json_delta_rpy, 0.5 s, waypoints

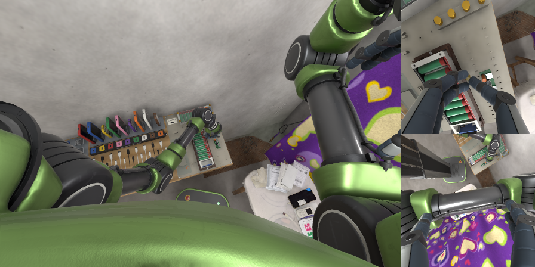R 270 -207 1622, 0 0 -100, 100 0 0, 126, tips 0 -75 146, 12 74 147, -12 74 147. L 485 19 904, 1 9 -100, -2 -100 -9, 0, tips 0 9 145, 12 -8 147, -12 -4 145. Base. Head 10 66. Camera 93 9 1814, 40 7 -91, 17 -99 0

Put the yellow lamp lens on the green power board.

{"right": {"position": {"x": 0.7, "y": -0.2, "z": -0.2}}, "left": {"position": {"x": -52.2, "y": -61.1, "z": -16.1}, "rotation": {"roll": 0.6, "pitch": -3.2, "yaw": 25.5}, "thumb": {"thumb_x": 0.0, "thumb_y": -3.0, "thumb_z": -0.7}, "index": {"index_x": 0.0, "index_y": 6.1, "index_z": -2.2}, "middle": {"middle_x": 0.0, "middle_y": 0.7, "middle_z": 0.5}}, "base": {"forward": 0.1, "left": 0.0, "turn_left": 0.0}, "head": {"pan": -0.1, "tilt": -0.1}}
